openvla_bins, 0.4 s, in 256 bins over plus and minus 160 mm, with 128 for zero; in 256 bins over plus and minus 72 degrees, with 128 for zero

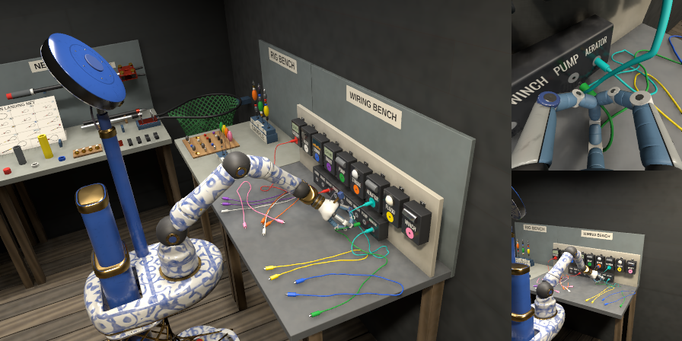R 377 218 1722, 81 58 -3, -55 75 -37, 1, tips 0 -8 130, 9 1 134, -8 1 134. Base. Camera 1930, -10 -87 -49

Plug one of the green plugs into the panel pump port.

134 126 131 128 128 128 7 128 129 128 128 128 128 128 128 128 128 128 128
